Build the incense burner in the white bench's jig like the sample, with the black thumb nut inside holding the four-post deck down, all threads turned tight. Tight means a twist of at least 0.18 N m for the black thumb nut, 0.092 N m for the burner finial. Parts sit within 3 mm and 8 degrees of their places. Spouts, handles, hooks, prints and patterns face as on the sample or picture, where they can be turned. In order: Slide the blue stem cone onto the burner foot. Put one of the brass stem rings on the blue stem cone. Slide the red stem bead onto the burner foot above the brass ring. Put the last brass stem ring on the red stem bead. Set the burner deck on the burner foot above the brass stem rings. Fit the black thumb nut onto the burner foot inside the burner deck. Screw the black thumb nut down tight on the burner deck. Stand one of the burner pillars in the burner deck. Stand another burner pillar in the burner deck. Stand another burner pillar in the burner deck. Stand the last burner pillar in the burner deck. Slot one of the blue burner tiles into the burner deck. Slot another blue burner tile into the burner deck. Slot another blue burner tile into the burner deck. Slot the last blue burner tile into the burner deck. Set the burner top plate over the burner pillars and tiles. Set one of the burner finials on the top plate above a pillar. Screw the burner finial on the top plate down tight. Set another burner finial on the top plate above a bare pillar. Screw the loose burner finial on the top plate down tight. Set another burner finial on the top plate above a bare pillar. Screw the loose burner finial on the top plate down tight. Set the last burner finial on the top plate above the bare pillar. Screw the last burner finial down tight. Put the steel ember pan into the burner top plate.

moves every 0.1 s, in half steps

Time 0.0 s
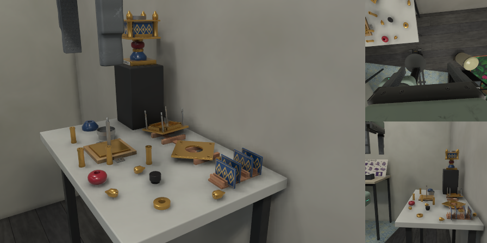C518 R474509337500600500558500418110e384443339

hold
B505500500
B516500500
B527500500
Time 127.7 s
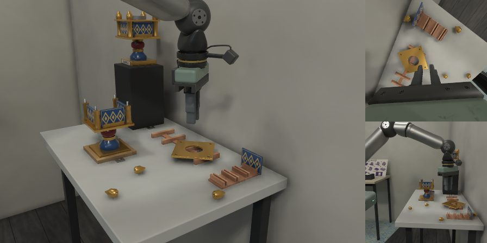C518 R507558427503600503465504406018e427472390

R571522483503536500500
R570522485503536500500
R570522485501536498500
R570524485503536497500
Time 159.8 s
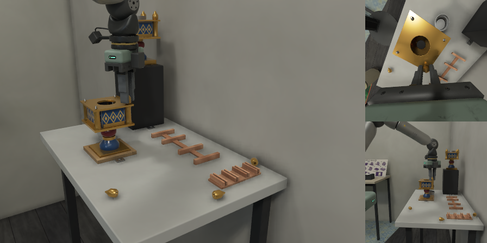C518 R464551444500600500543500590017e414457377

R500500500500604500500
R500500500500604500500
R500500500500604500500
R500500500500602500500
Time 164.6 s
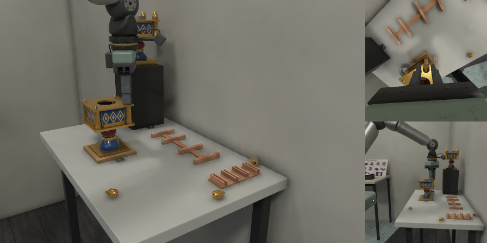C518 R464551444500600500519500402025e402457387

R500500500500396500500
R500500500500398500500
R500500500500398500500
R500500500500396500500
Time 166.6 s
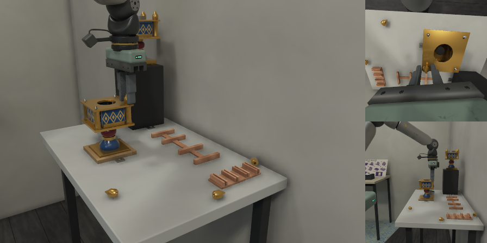C518 R464551444500600500431500573025e420458373

hold
hold
R500500500500500500476
hold
hold
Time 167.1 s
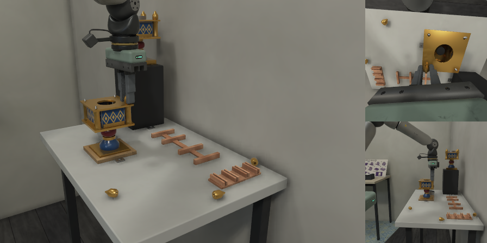C518 R464551444500600500431500572017e420458373

hold
R500500500500524500500
R500500500500566500500e481496513
R500500500500594500500
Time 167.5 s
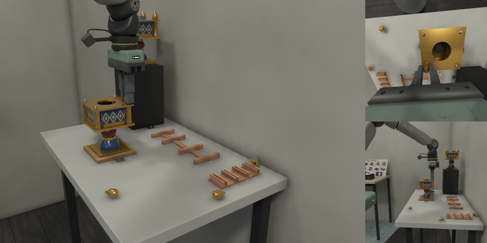C518 R464551444500600500449500586017e419458374

R500500500500602500500
R500500500500604500500
R500500500500604500500
R500500500500604500500
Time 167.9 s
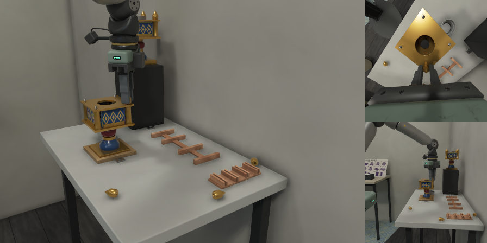C518 R464551444500600500525500597017e415457377

R500500500500604500500
R500500500500604500500
R500500500500604500500
R500500500500604500500
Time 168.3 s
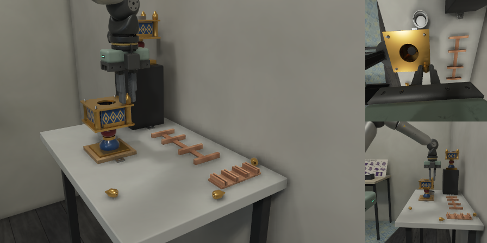C518 R464551444500600500586500551017e411457380

R500500500500604500500
R500500500500604500500
R500500500500604500500
R500500500500604500500
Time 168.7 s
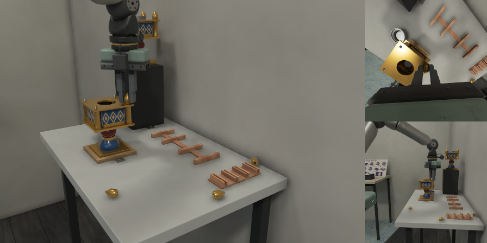C518 R464551444500600500597500474017e408457382

R500500500500602500500
R500500500500602500500e479502519
R500500500500604500500
R500500500500604500500
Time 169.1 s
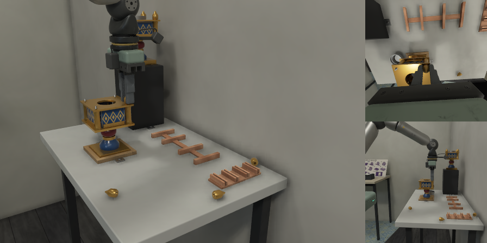C518 R464551444500600500550500414017e404457386

R500500500500604500500
R500500500500604500500
R500500500500604500500
R500500500500604500500
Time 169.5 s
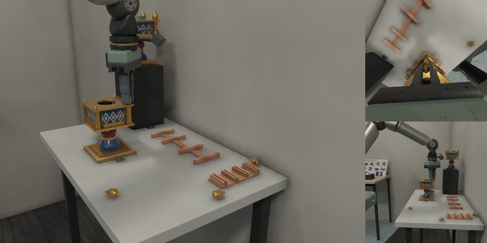C518 R464551444500600500474500403017e401458389

R500500500500604500500
R500500500500604500500
R500500500500604500500
R500500500500604500500e478510523
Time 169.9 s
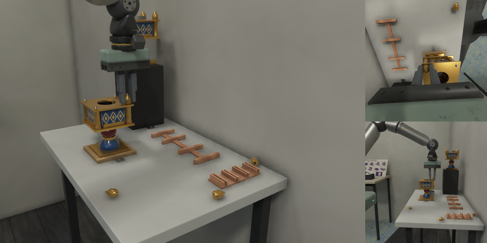C518 R464551444500600500413500450017e397459393

R500500500500604500500
R500500500500602500500
R500500500500602500500
R500500500500604500500
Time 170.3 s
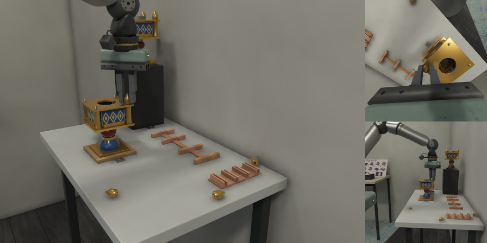C518 R464551444500600500403500526017e392462398

R500500500500604500500
R500500500500580500500
R500500500500538500500
R500500500500510500500
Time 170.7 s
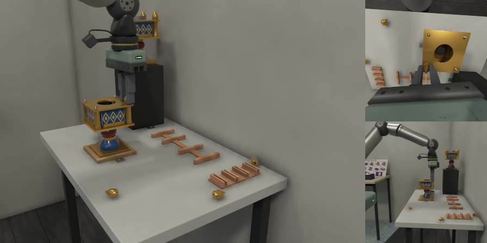C518 R464551444500600500432500573017e389464402

hold
hold
R500500500500498500510
R500500500500498500509
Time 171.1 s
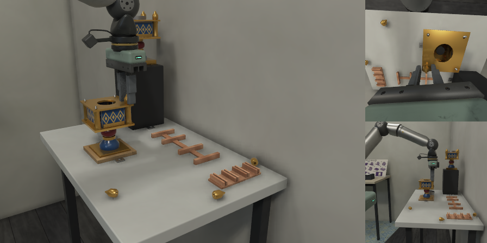C518 R464551444500600500432500573027e389464402

R500500500500500500500
hold
R500500500500476500500
R500500500500434500500
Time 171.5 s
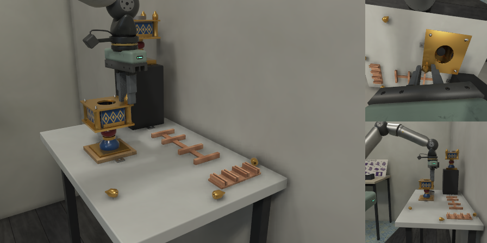C518 R464551444500600500423500563026e390464401

R501500498500406500500
R500500500500398500500
R500500500500398500500
R500500500500396500500
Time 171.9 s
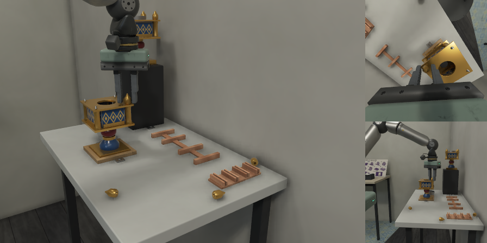C518 R464551444500600500400500492026e394461396

R500500500500396500500e514492483
R500500500500396500500
R500500500500396500500
R500500500500398500500
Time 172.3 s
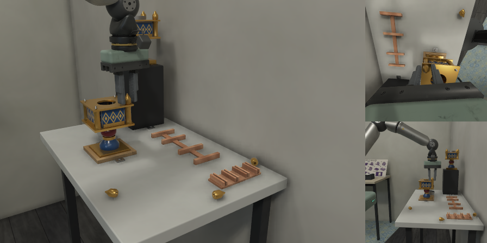C518 R464551444500600500436500423026e398459392

R500500500500398500500
R500500500500396500500
R500500500500396500500
R499500502500396500500
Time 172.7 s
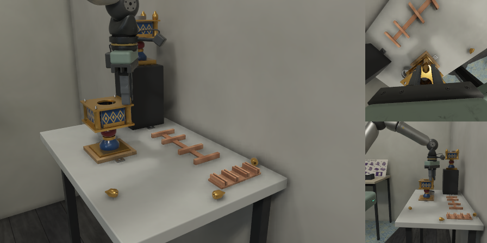C518 R464551444500600500509500400026e402457388

R500500500500396500500
R501500498500398500500
R500500500500398500500
R500500500500396500500
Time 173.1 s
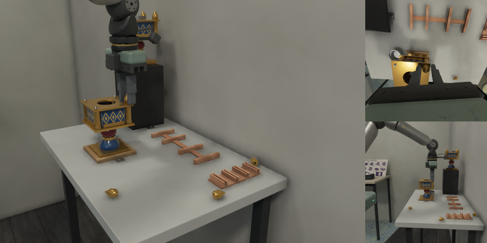C518 R464551444500600500577500436026e406457384

R500500500500396500500
R500500500500396500500
R500500500500396500500e509500492
R500498500498396499500
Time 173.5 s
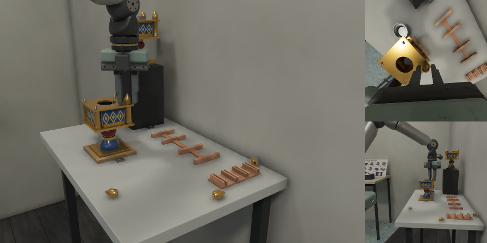C518 R464551444500600500600500509026e409457382

R499500502498396499500
R500500500500398500500
R500500500500398500500
R500500500500396500500
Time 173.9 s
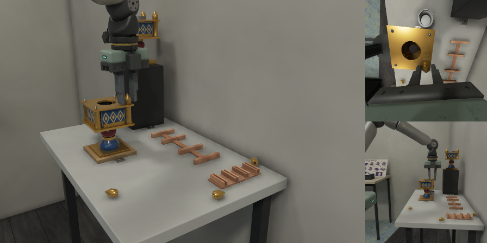C518 R464551444500600500564500577026e412457379

R500500500500396500500
R500500500500396500500
R500500500500396500500
R500500500500396500500
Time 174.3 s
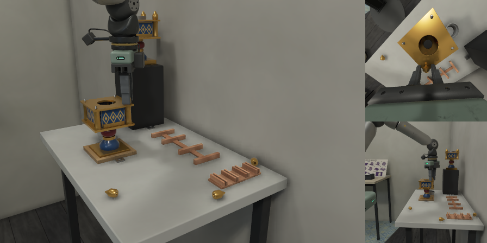C518 R464551444500600500490500600026e416457376

R500500500500420500500
R500502500500462500500
R500502500
hold
hold
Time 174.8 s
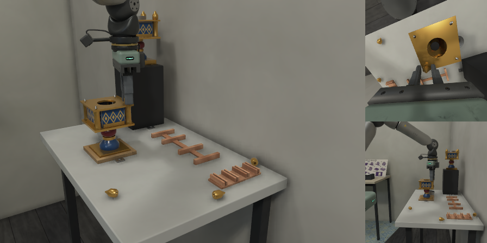C518 R464551444500600500464500593026e418457374

R500500500500502500475
hold
R500500500500500500500
hold
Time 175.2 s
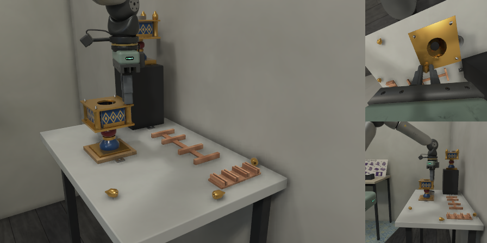C518 R464551444500600500465500594016e418457374

R500500500500522500500
R500500500500560500500
R500500500500586500500
R500500500500596500500
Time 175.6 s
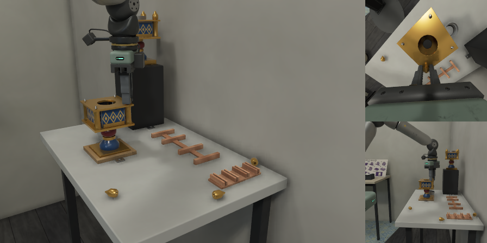C518 R464551444500600500512500599016e416457376

R500500500500584500500
R500500500500564500500
R500500500500540500500
hold
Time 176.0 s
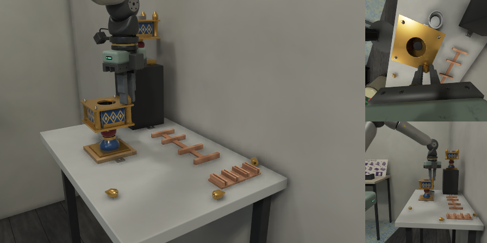C518 R464551444500600500551500586016e414457378

hold
R500500500500500500500
hold
R500500500500524500500
R500500500500568500500
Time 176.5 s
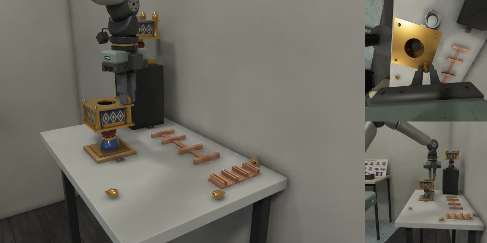C518 R464551444500600500563500577016e414457378

R500500500500600500500
R500500500500608500500
R500500500500594500500e479498516
R500500500500568500500
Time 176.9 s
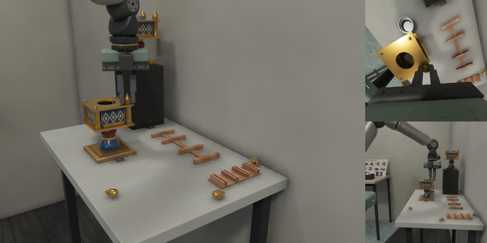C518 R464551444500600500599500515016e410457381

R500500500500540500500
R500500500500518500500
hold
hold
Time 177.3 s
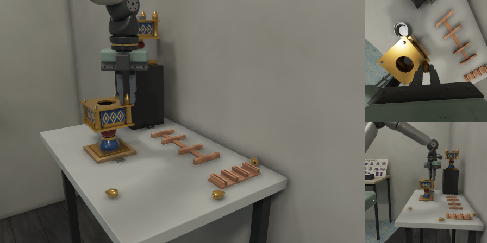C518 R464551444500600500600500503016e409457382

R500500500500544500500
R500500500500592500500
R500500500500608500500
R500500500500604500500
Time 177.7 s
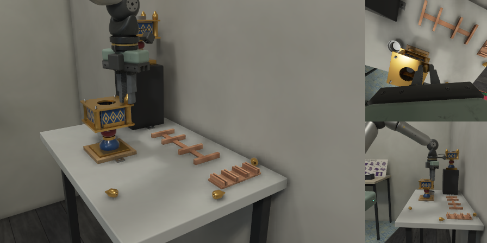C518 R464551444500600500582500442016e407457384

R500500500500582500500
R500500500500554500500
R500500500500528500500
hold
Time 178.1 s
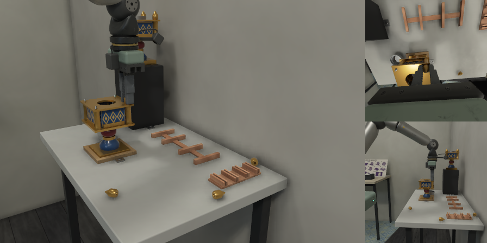C518 R464551444500600500556500417016e405457386

hold
R500500500500546500500
R500500500500592500500
R500500500500608500500
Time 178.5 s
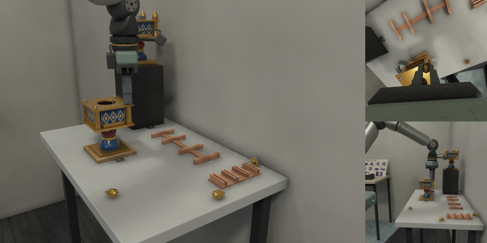C518 R464551444500600500515500401016e403457387

R500500500500604500500
R500500500500582500500
R500500500500554500500
R500500500500528500500
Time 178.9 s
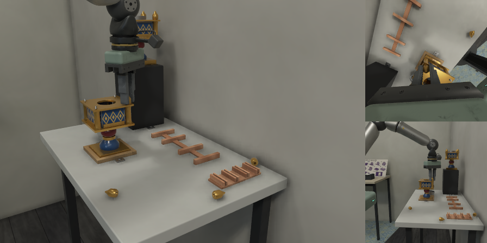C518 R464551444500600500463500407016e401458390

hold
hold
R500500500500546500500
R500500500500592500500e478506521
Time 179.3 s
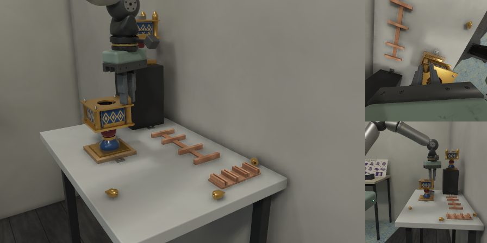C518 R464551444500600500440500420016e400458390

R500500500500608500500
R500500500500604500500
R500500500500582500500
R500500500500554500500
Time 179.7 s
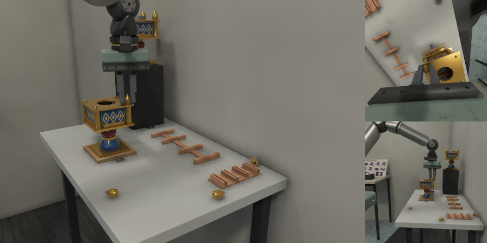C518 R464551444500600500403500475016e395460395

R500500500500528500500
hold
hold
R500500500500546500500
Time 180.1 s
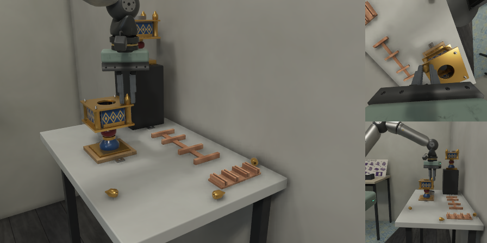C518 R464551444500600500401500488016e395460396

R500500500500592500500
R500500500500608500500
R500500500500604500500
R500500500500582500500
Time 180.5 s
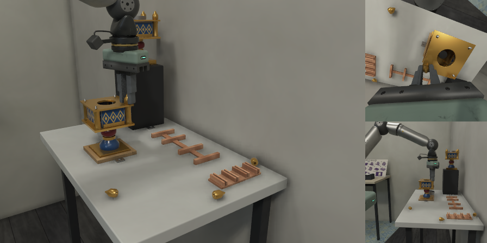C518 R464551444500600501420500560016e391463400

R500500500500556500500
R500500500500528500500
R500500500500510500500
hold
